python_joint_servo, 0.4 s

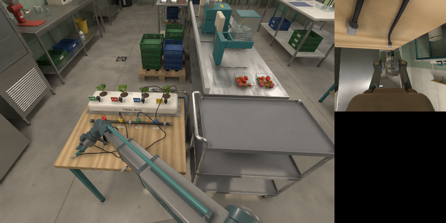R joints -36 76 143 131 51 -62 96, 597 585 52, -14 74 -65, -98 -18 0, 22. Torso joints 691. Base. Camera 35 158 882, 69 -11 -72, -15 -99 0
arm.servo_j([-0.623, 1.324, 0.143, 0.131, 0.890, -1.076, 1.668])
arm.gripper.move(0.022)
torso.move(0.691)
base.move(0.000, 0.000, 0.000)

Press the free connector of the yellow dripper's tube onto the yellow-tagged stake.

arm.servo_j([-0.658, 1.288, 0.155, 0.143, 0.916, -1.036, 1.651])
